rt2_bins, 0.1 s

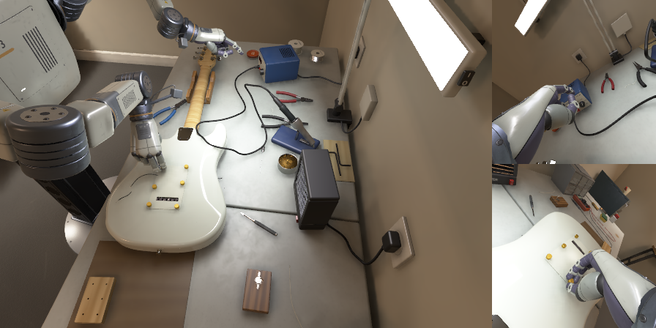R 403 -11 80, 0 -1 -100, 51 -86 1, 3, tips 15 37 124, 24 55 125, 7 55 125, -10 40 58, -21 39 53. L 429 465 138, 32 20 -93, -79 -48 -37, 0, tips 33 -78 94, 29 -110 121, 5 -40 64, -10 -37 59, -22 -37 54. Base. Camera 791 -405 716, -19 58 -79, 95 31 0

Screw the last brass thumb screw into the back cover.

0 128 128 128 127 128 89 254 128 128 128 128 128 128 128 128 128 128 129 127 128 128 128 128 128 128 128 128 128 255 128 128 128 128 128 128 128 128 128 128 128 128 128 128 128 128 128 128
